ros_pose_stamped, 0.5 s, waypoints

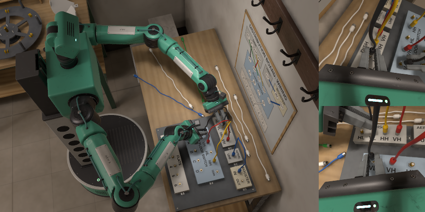R 587 -339 65, 73 19 -66, 26 -97 0, 13. L 688 -316 72, 19 -72 -66, -96 -26 1, 13. Base. Camera 348 -995 1542, 4 50 -87, 97 -22 -9
right_pose: {position: {x: 0.5866, y: -0.3388, z: 0.0652}, orientation: {x: -0.904, y: -0.118, z: -0.408, w: 0.051}}
right_gripper: {position: 0.0133}
left_pose: {position: {x: 0.6877, y: -0.3163, z: 0.0719}, orientation: {x: 0.725, y: -0.552, z: 0.325, w: 0.252}}
left_gripper: {position: 0.0132}
base: {forward: 0.0000, left: 0.0000, turn_left: 0.000}

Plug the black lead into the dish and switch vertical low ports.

right_pose: {position: {x: 0.5866, y: -0.3398, z: 0.0605}, orientation: {x: -0.904, y: -0.119, z: -0.408, w: 0.051}}
right_gripper: {position: 0.0000}
left_pose: {position: {x: 0.6880, y: -0.3159, z: 0.0679}, orientation: {x: 0.725, y: -0.552, z: 0.325, w: 0.252}}
left_gripper: {position: 0.0000}
base: {forward: -0.0001, left: 0.0001, turn_left: 0.000}
